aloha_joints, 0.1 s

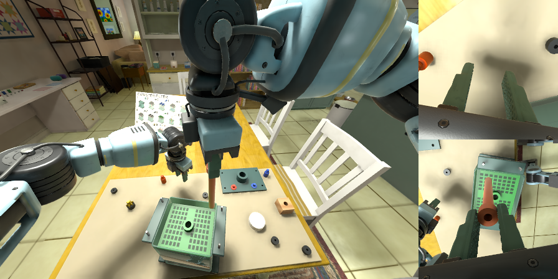R joints 135 19 -82 109 -63 97 -5, 353 -28 408, 0 -1 -100, -99 -14 0, 23. L joints 106 15 -103 71 -90 75 12, 564 81 108, 0 0 -100, -71 -71 0, 36. Torso joints 451. Base. Camera 172 -8 618, 78 -7 -62, -9 -100 0
[1.856, 0.268, -1.792, 1.247, -1.570, 1.317, 0.202, 0.33, 2.360, 0.329, -1.426, 1.897, -1.101, 1.701, -0.081, 0.21, 0.451, 0.000, 0.000, 0.000]

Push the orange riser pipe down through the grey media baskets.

[1.857, 0.267, -1.792, 1.249, -1.572, 1.316, 0.203, 0.33, 2.326, 0.194, -1.430, 1.852, -1.148, 1.658, -0.108, 0.00, 0.451, 0.000, 0.000, 0.000]
